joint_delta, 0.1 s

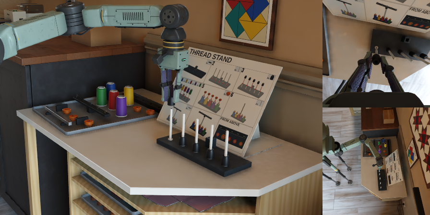R joints -17 99 87 89 81 94 103, 714 -264 164, 0 0 -100, 8 -100 0, 22. Torso joints 603. Base. Camera -231 -1182 538, 67 68 -30, 72 -69 2

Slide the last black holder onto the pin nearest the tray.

R499490510507510489497478 B500500500
